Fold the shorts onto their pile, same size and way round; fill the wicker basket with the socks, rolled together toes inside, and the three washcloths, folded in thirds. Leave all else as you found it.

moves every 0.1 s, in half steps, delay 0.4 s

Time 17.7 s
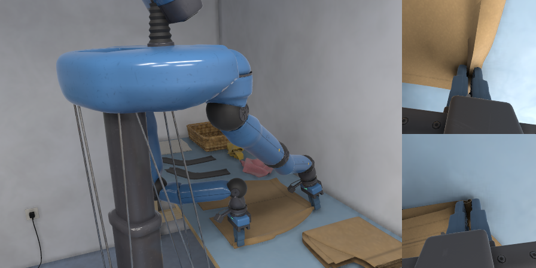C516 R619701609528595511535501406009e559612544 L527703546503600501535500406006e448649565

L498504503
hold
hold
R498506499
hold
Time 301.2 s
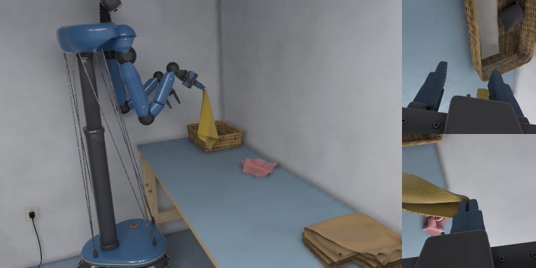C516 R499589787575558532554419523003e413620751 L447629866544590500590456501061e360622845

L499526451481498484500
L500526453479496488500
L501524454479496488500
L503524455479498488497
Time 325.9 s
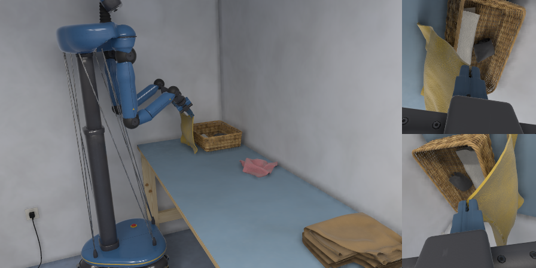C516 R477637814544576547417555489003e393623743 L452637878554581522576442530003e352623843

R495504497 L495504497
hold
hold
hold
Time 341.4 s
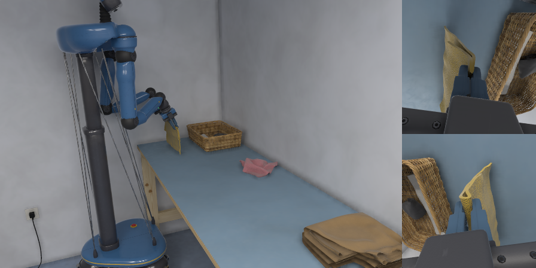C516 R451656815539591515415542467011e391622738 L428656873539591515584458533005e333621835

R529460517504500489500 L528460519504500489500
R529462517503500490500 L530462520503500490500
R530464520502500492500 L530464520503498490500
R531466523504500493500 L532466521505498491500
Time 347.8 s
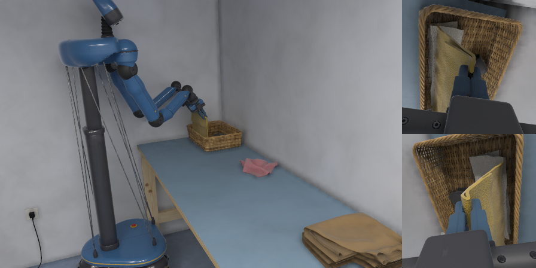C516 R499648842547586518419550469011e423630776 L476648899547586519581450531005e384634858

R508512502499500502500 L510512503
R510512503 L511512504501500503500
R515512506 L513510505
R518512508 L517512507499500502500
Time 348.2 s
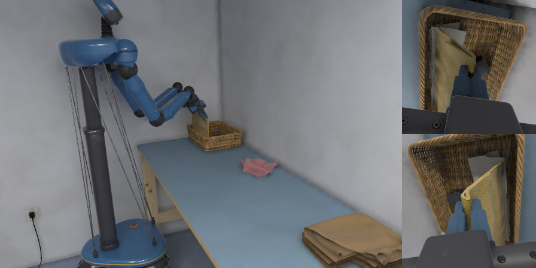C516 R500651842545587517418548469011e424630777 L478651899545588518582452532005e385633858

R524512510499500502500 L523514509
R528512512 L528512512
R531512511 L530512513499500502500
R529514510 L530514513
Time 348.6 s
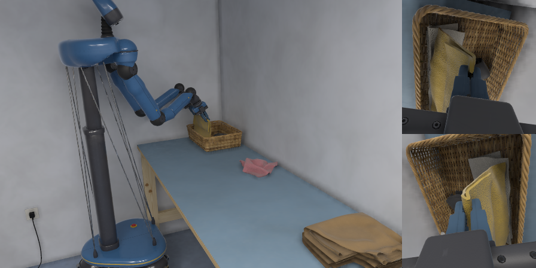C516 R503654843545588517418548468011e426629778 L481654900544588518582453532005e387632859

R527514509501500503500 L527514509
R524514510 L525514508
R521514508 L521516508501500503500
R519518507 L518516508
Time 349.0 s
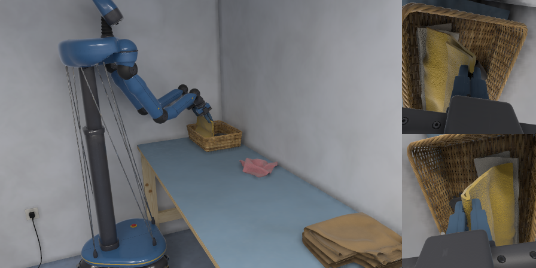C516 R509657846544588517418547468011e430626780 L487657903543589517583454532005e391629861

R518518508499500502500 L517518507499500502500
R517520507 L517520507
R516522505499500502500 L517522507499498502500
R514520504499500502500 L513522505
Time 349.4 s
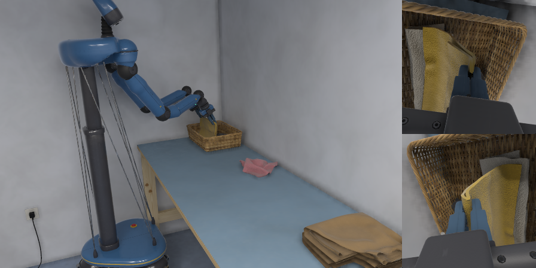C516 R515661848543589517417546468011e433623782 L492660905542589517583454532005e396627863

R510520503 L510518503499500502500
R507520504499500502500 L507520504498500503500
R505518503 L505518503
R503518502498498503500 L503518502501500503500
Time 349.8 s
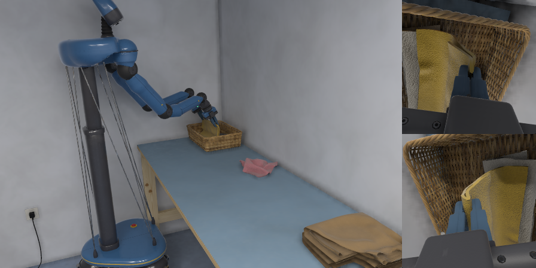C516 R519665849541590516416544468011e437620784 L496665907541590517583456533005e399624864

R501520498 L502518501500500504500
R503516499501500503500 L500518500
R500514500 L500514500499500502500
R500510500499500502500 L500510500499500502500
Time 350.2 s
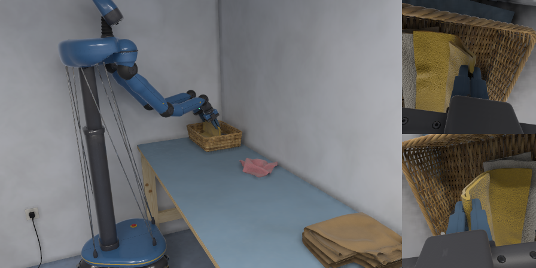C516 R520670850540590515416543467011e439618786 L498670907540590516584457533005e401622865

L500504500
R500500500
hold
hold
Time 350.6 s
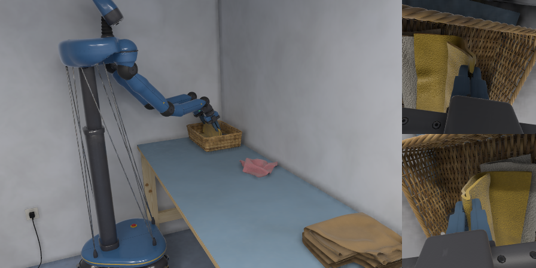C516 R521674850538591515415541467011e440617786 L498673907538591516585459533005e403621865

hold
hold
hold
hold
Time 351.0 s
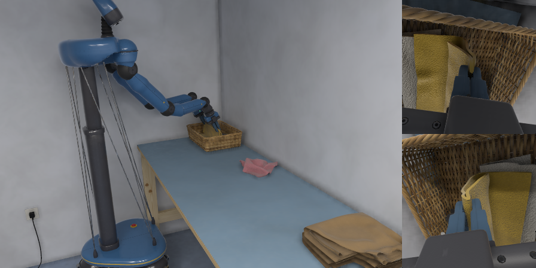C516 R521674850538591515415541467011e440616787 L498674908538591515585459533005e403621866

hold
R502502501500502500500 L504502500500502500500
R503506502 L510506503
R505508503500504500500 L513508505500504500500
R505510503 L514510504
R505510503500504500500 L512510503500504500500
R503510502 L508510502
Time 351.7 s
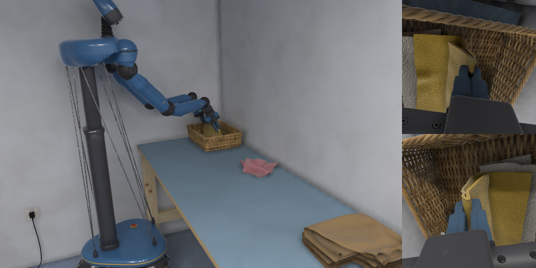C516 R521674850538591515415541467011e440616787 L498674907538591515585459533005e403621866

R498510499499502502500 L502510501499502502500
R495508497500500504500 L497510498498502503500
R490510497499500506500 L493510496497500505500
R489510496497500505500 L489510496497500505500
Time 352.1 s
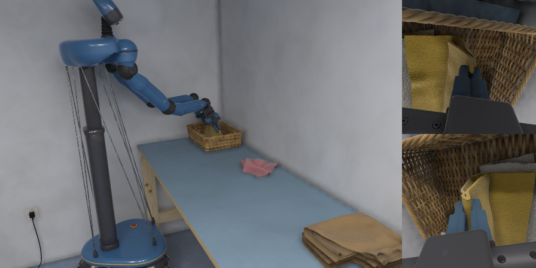C516 R522677851538591514414541470011e442614788 L502676908538591514586459531005e406618867

R487510495497500505500 L487510495498500508500
R487510495498500508500 L487510495498500508500
R485510494498502508500 L487510495498500508500
R485510494498502508500 L485510494498500508500
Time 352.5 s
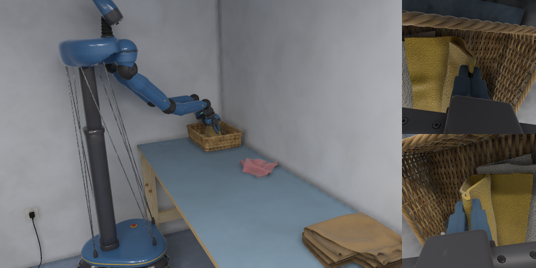C516 R521679850536592513413538470011e442613789 L501679908536592513587461530005e407617868

R482510494498500508500 L483510493498502508500
R481508493499500506500 L482510492498502508500
R479510492499500506500 L481510493496500507500
R481510493498500508500 L481508493497500505500
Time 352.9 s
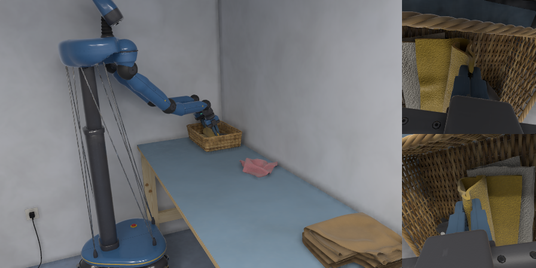C516 R518681849531594511411533470011e442613789 L498681907531594511589467531005e408616868

R482510492 L481510493499500506500
R483510493497500505500 L483512493499500506500
R483514493 L483512493
R485512494498500503500 L483512493498500503500
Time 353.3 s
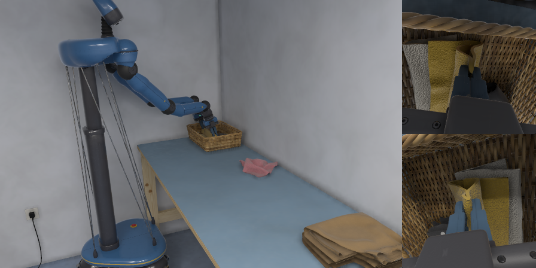C516 R514684848527596509409528469011e441615788 L495684906527596509591472531005e407617868

R483514493500500504500 L482514494500500504500
R482514494500500504500 L484514495500500504500
R483516493 L485516494498500503500
R485514494499500502500 L485514494498500503500
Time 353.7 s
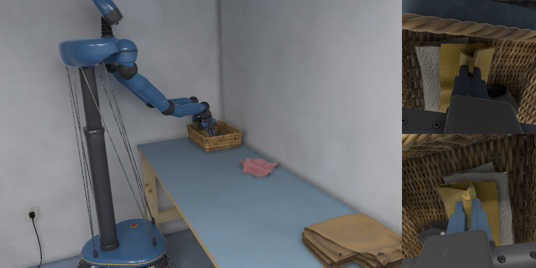C516 R511686846523597508408524469011e440616787 L491686904523597508592475531005e405619867

R485514494498500503500 L485514494
R486512496 L487512495499500502500
R489510496 L490510497
R493508496 L492508498501500503500
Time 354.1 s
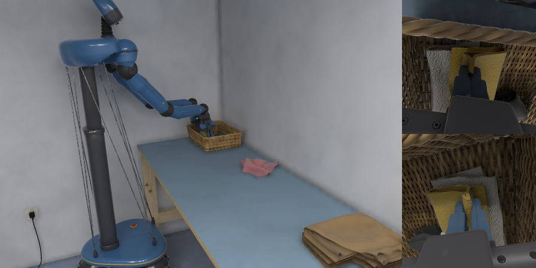C516 R507689845520598507407522469011e439618786 L488690903521598507592478531005e404620866

R497504498
hold
L498500499
hold
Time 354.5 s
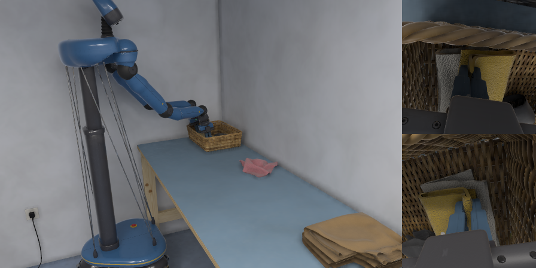C516 R504692844519598506407520469011e437619785 L485692902519598506593480531005e402622866

R500498500499500502510 L498500499500500500510
R500498500499500502507
R498498499499500502513 L498498499497500501519
R498500499501500503500 L498498499496500502500
R500498500501500503504 L497498501498500503500
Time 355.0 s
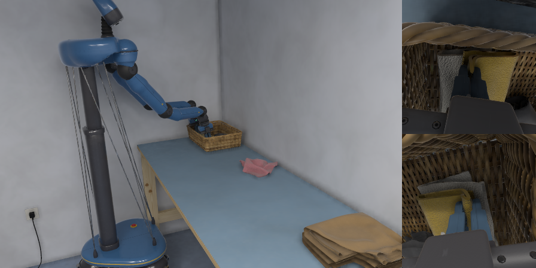C516 R504693844519598506407520469011e437619785 L484693902519598507593480531005e402622865

R498494499498500503500 L497494498500500504500
R497490498 L497490498
R495486497499500502500 L495486497499500502500
R491482495498500503500 L492482498498500503500
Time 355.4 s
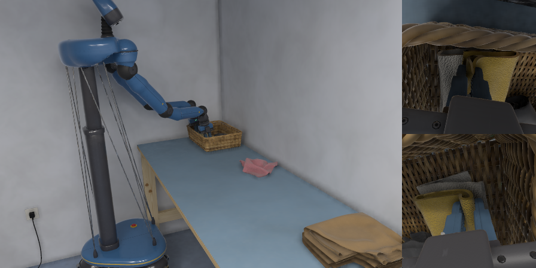C516 R504693844517598506407518469018e438619786 L484693902518598505593481532017e402622866

R492476498 L492476498
R494472499501500503505 L494472499499500502506
R495464497501500498500 L493464496501498498500
R498452496501498494514 L496450495503498495515
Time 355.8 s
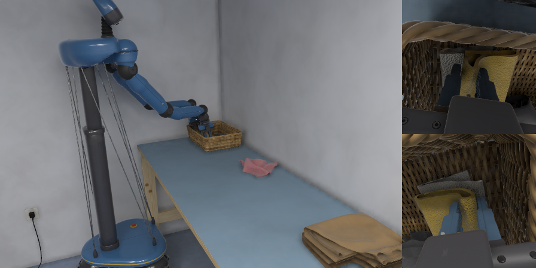C516 R503691843515599505406516468025e438619786 L483691901516599505593483532024e402622866

R499440495502498492500 L497440494502498492500
R501432494503498490520 L499434495503498490518
R501440494503498490500 L499440495503500490500
R502454497502500492500 L498454496502500492500
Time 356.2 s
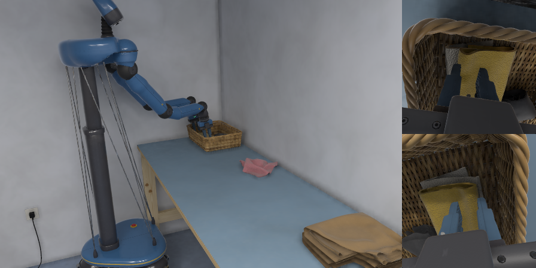C516 R502685843515599505406516469025e436620784 L482685901515599505593484532024e400623865

R501476498 L501474498
hold
hold
hold
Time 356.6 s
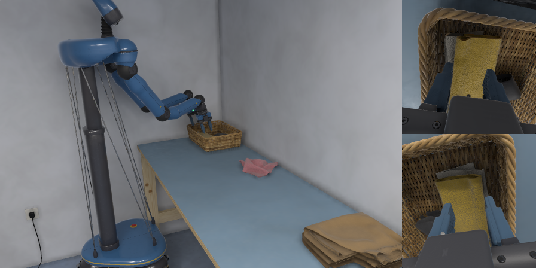C516 R502671842522597508408523467045e433624782 L481671900522597507592477533045e396626863

R506496478497496498500 L488492488501500498500
R511494453494492494500 L477484477502502497500
R515492435492490493500 L467480469503502495500
R519492425491490492500 L463478464503502495500
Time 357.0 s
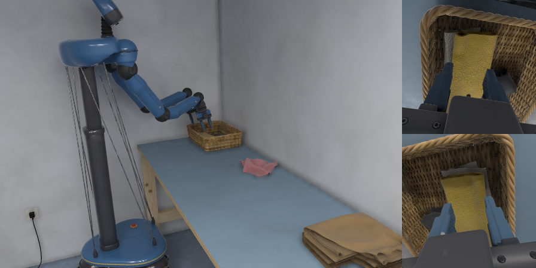C516 R502668842523597508409524468045e433624781 L482668899524597508591475533045e396627863

R522492420490490489500 L461478460503502495500
R525494419488488488500 L462480459502502492500
R524496424487488490500 L462484461502504492500
R524498428486490492500 L465490465501504494500
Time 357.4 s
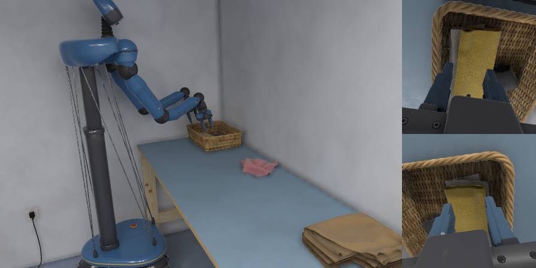C516 R505667833526596506411526462045e431627777 L477666895526596509591473531045e391630860

R525500434486492492500 L470496468500504496500
R527504439485492494500 L473498470499506495500
R529510443484492495500 L475500471495506492500
R531514444482494494500 L477500472492506493500
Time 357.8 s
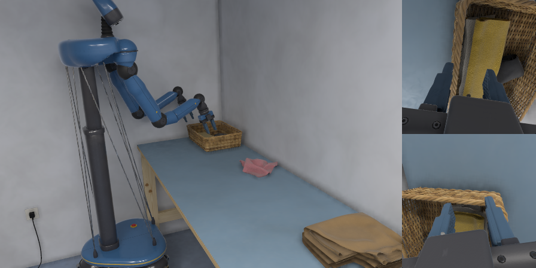C516 R510666816533595500417529452045e429631769 L469661887532594510590467529045e381635854

R532518447482494494500 L477500472491508492500
R532520449482494494500 L477500472489508491500
R531522451482494494500 L478500471488508493500
R531522451483496497500 L478500471488508493500
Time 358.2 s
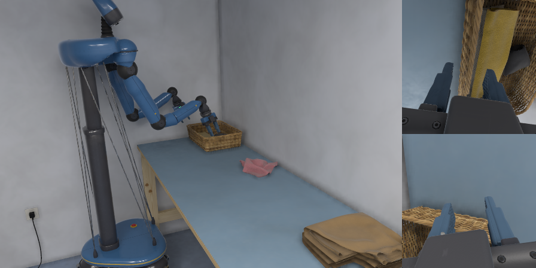C516 R516667802537592492422527444045e428632765 L463661880537593508589463526045e372638850

R529522455483496497500 L480500472488508493500
R528522456486496496500 L481500470488510493500
R530524457487496495500 L480502467487510495500
R531526456487496495500 L478504466487510495500
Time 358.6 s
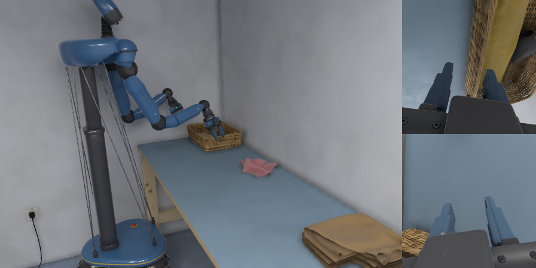C516 R523672791542589482425522437045e429632763 L458661874542591499588459524045e365640848

R530528457489496496500 L477506463485510494500
R532528458489494496500 L477506463484510495500
R530528462489496496500 L479506464486510496500
R525528466489496498500 L483508466486510496500
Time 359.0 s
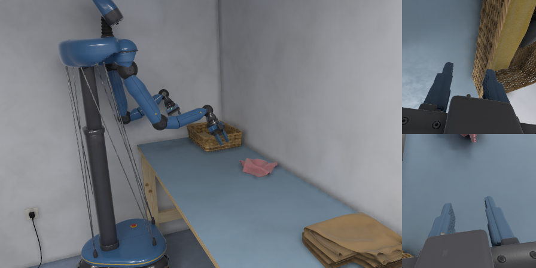C516 R529677780544586473428516433045e431632761 L453661867546588487588457522045e359641846

R522522471490496497500 L486506473488508497500
R517516480493498496500 L489504479489506498500
R507508488 L493502489
L498500496
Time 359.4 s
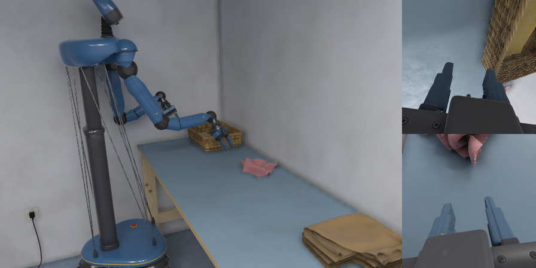C516 R536683771548582467431512429045e434631760 L448662859548584474588456520045e352641843

hold
hold
R507506492498500499500
R513514482495500497500
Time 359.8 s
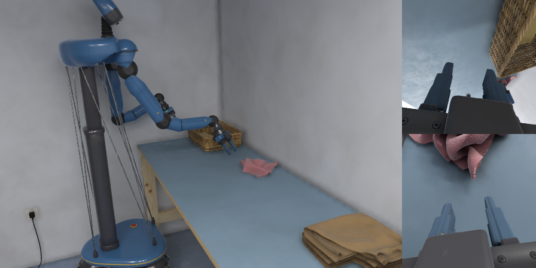C516 R540687767550579464432510427045e436630760 L446663855548581466588456519045e349641842

R519520476494500494500
R521524473494500494497 L500500500
R523524469494500494500
R523526469492500493496
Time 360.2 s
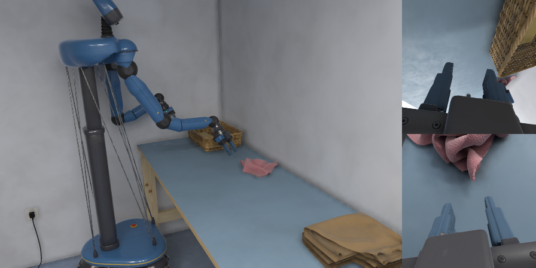C516 R540688765550578463432510427045e437630759 L446663855548581466588456519045e350641842

R522524471492500493500
R520522474494500494500
R518516478496500495500
R512514484495500497500
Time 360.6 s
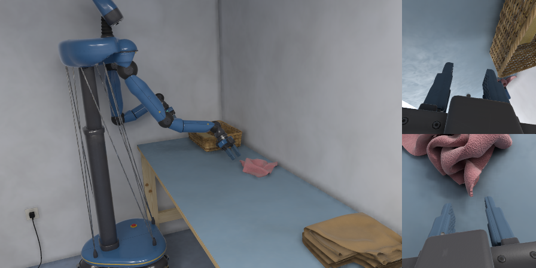C516 R545694759553574459432509427045e440628759 L446663855548581466588456519045e350641842

R505506491
hold
hold
R500500500
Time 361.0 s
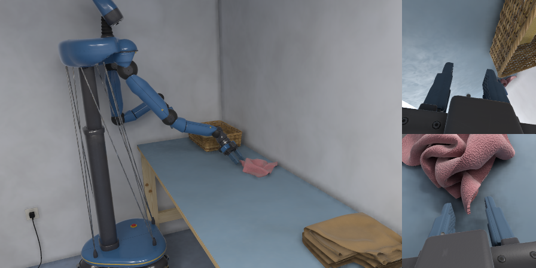C516 R549698754556570456433508427041e446624759 L446663855548581466588456519045e350641842

hold
hold
hold
R503500495500500500489
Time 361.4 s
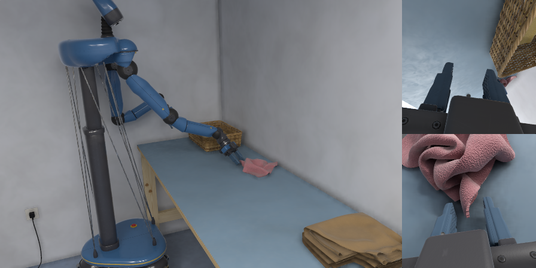C516 R550699753557569455433508426041e447623759 L446663855548581466588456519045e350641842

R507500492500500500475
hold
hold
hold
hold
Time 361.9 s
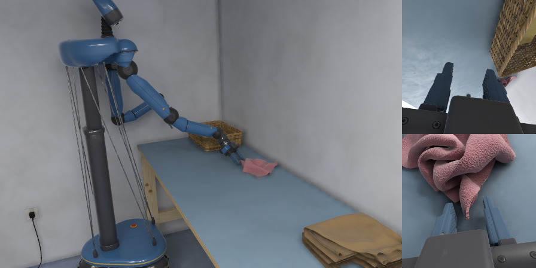C516 R550699752556569455433508427041e448622759 L446663855548581466588456519045e350641842

hold
R500498500500500500492
R500500500500500500492
R500500500500500500492
R500498500500500500493
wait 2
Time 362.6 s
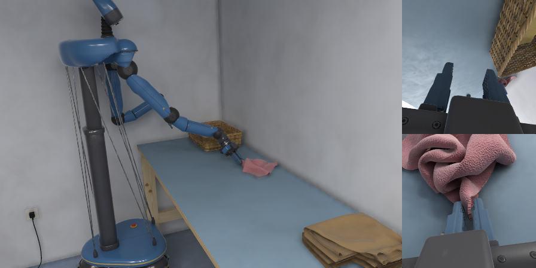C516 R551699752556569455433508426016e449622759 L446663855548581466588456519045e350641842

hold
R500500500500500500490
hold
hold
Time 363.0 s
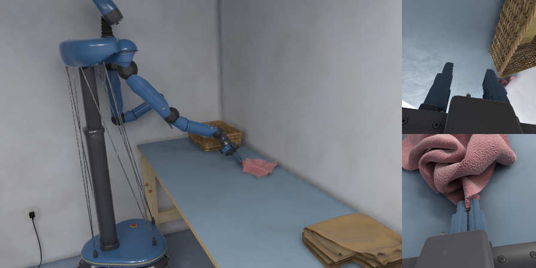C516 R551699752556569455433508426006e449622759 L446663855548581466588456519045e350641842

hold
hold
hold
hold
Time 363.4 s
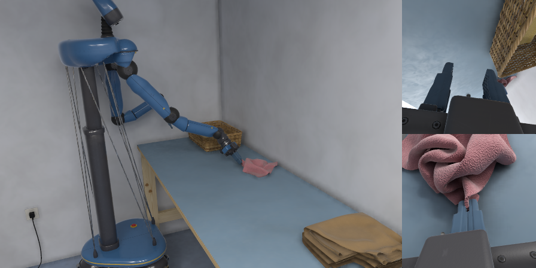C516 R551699752556570455433508427003e449622759 L446663855548581466588456519045e350641842

R498482499503496499500
R494464499505492499500
R491458499507490500500
R491458499507488500500
R493458500506488501500
R493458500504488500500
R493458500504488500500
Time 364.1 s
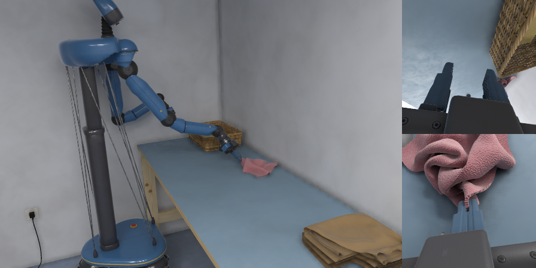C516 R550694752558571460435510424003e444626757 L446663855548581466588456519045e350641842

R491460499503486499500
R491458499500484500500
R490458501500482500500
R489456503497478501500
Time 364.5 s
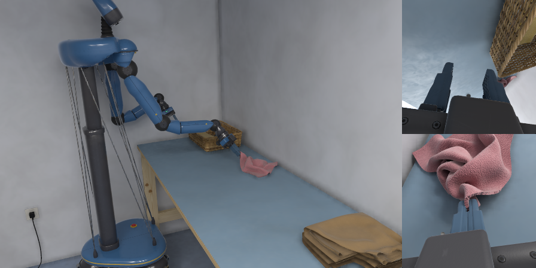C516 R548685752561573468442513419003e436631753 L446663855548581466588456519045e350641842

R486456504496476500500
R488456505493474500500
R485458505491474499500
R484456507489472498500
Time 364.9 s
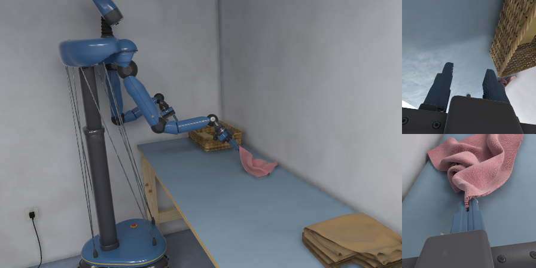C516 R546676752564573477453513413003e431634751 L446663855548581466588456519045e350641842

R484458507488470500500
R483458509487470499500
R483460509487470499500
R483462509485470498500
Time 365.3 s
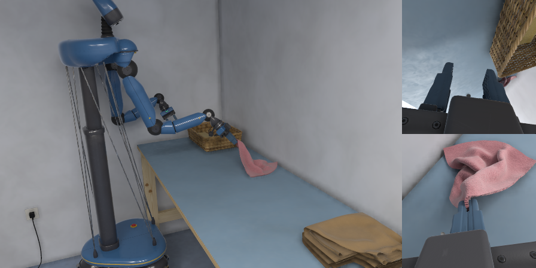C516 R543666754568572485471508405003e426636749 L446663855548581466588456519045e350641842

R483462509486470496500
R482464510484470495500
R479466511483470497500
R478466513481470496500
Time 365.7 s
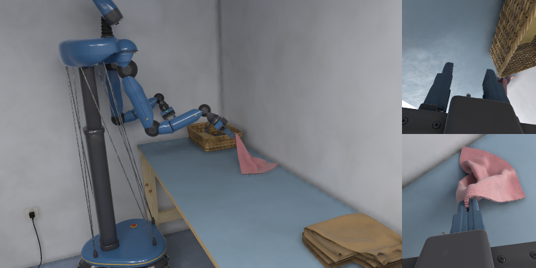C516 R539657755571570494494498400003e422637748 L446663855548581466588456519045e350641842

R477466515481472496500
R476468516481472496500
R475468518482472494500
R474468520481474493500
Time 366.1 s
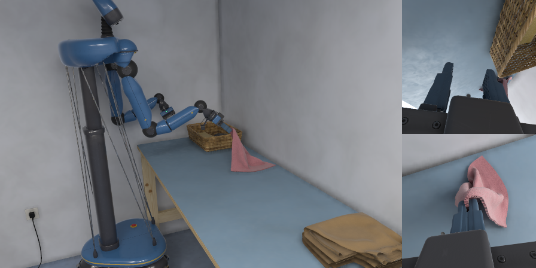C516 R535649758573568502516486402003e419638747 L446663855548581466588456519045e350641842

R473470521481474493500
R473472521481474493500
R474472520481474493500
R474472520479474492500
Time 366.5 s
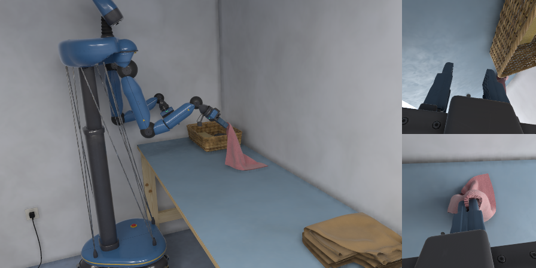C516 R530642761575566508535472411003e416639747 L446663855548581466588456519045e350641842

R473474521479474492500
R473476521479476492500
R474476520479476492500
R474478520479476492500
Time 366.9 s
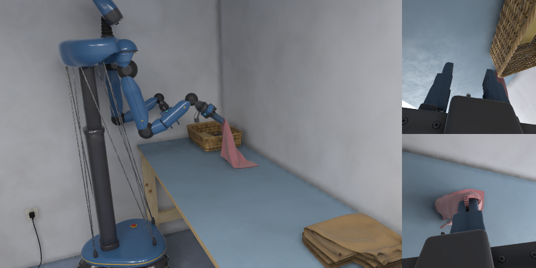C516 R524636766576564513549457424003e412640747 L446663855548581466588456519045e350641842

R474480520479476492500
R474480520479476492500
R474480520479476492500
R474480520478478490500
